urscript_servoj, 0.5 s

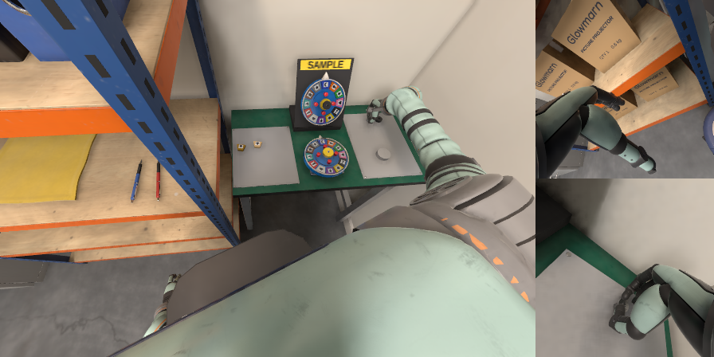R joints 12 55 6 61 60 -55 29, 440 -665 320, 0 0 -100, 83 -56 0, 5, tips 15 26 90, 15 49 91, 5 37 60. L joints -29 16 -20 88 -19 -20 45, 177 243 81, -1 0 -100, -100 0 1, 81, tips 13 10 103, 18 -89 104, 3 -90 105. Torso joints 270. Base. Camera 101 -31 903, 39 -22 -89, -42 -91 4
servoj([0.2026, 0.9639, 0.1067, 1.0677, 1.0394, -0.9638, 0.5127]) # right
rq_move(240) # right
set_thumb([0.015, 0.026, 0.090]) # right
set_index([0.015, 0.049, 0.091]) # right
set_middle([0.005, 0.037, 0.060]) # right
servoj([-0.5070, 0.2739, -0.3528, 1.5446, -0.3387, -0.3507, 0.7839]) # left
rq_move(0) # left
set_thumb([0.013, 0.010, 0.103]) # left
set_index([0.018, -0.089, 0.104]) # left
set_middle([0.003, -0.090, 0.105]) # left
set_torso([0.270])
set_base([0.000, 0.000, 0.0000])

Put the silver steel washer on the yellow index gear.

servoj([0.0123, 1.0449, 0.2269, 1.4717, 1.0950, -1.2246, 0.8068]) # right
rq_move(255) # right
set_thumb([0.015, 0.030, 0.089]) # right
set_index([0.016, 0.045, 0.090]) # right
set_middle([0.005, 0.037, 0.056]) # right
servoj([-0.5090, 0.2770, -0.3538, 1.5510, -0.3354, -0.3536, 0.7844]) # left
set_middle([0.003, -0.089, 0.105]) # left
set_torso([0.269])
set_base([0.000, 0.000, 0.0002])
